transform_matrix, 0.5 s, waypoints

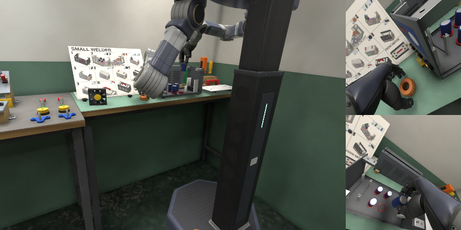R 409 -33 1013, 0 0 -100, 99 -14 0, 20, tips 14 29 124, 24 65 126, 5 63 125, -10 43 56, -22 42 51. L 390 242 853, 0 0 -100, -100 1 0, 66, tips 15 -6 124, 23 -88 126, 6 -87 125, -10 -40 66, -21 -39 59. Base. Camera -550 689 1104, 78 -53 -34, -55 -83 5
right matrix: 0.140 0.990 -0.001 0.409 0.990 -0.140 -0.003 -0.033 -0.004 -0.001 -1.000 1.013; gripper: 0.020; thumb: 0.014 0.029 0.124; index: 0.024 0.065 0.126; middle: 0.005 0.063 0.125; ring: -0.010 0.043 0.056; little: -0.022 0.042 0.051
left matrix: -0.005 -1.000 -0.002 0.390 -1.000 0.005 0.001 0.242 -0.001 0.002 -1.000 0.853; gripper: 0.066; thumb: 0.015 -0.006 0.124; index: 0.023 -0.088 0.126; middle: 0.006 -0.087 0.125; ring: -0.010 -0.040 0.066; little: -0.021 -0.039 0.059
base: 0.000 0.000 0.000

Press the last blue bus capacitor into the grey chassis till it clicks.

right matrix: 0.459 0.888 -0.004 0.409 0.888 -0.459 0.000 -0.029 -0.002 -0.004 -1.000 0.912; gripper: 0.006; thumb: 0.019 0.062 0.111; index: 0.021 0.044 0.118; middle: 0.005 0.049 0.118; little: -0.021 0.041 0.052
left matrix: -0.005 -1.000 -0.002 0.390 -1.000 0.005 0.002 0.241 -0.002 0.002 -1.000 0.853; middle: 0.006 -0.088 0.125; little: -0.021 -0.040 0.060
